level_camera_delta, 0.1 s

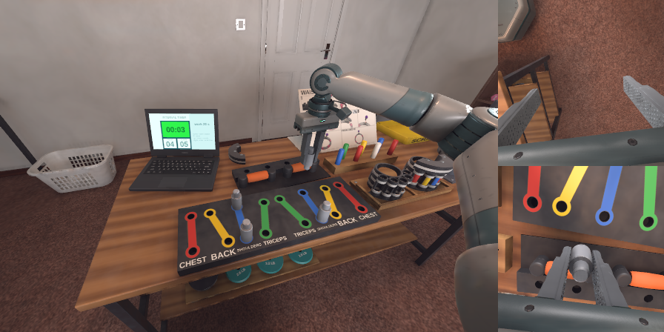R 207 375 551, 1 100 1, -95 1 -31, 31. L -642 277 95, 0 100 0, -96 0 -27, 128. Base. Head -15 36. Camera 501, 0 59 81, 100 0 0

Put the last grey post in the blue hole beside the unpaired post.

R484521446498500501469 L500500500500500500500 B500500500
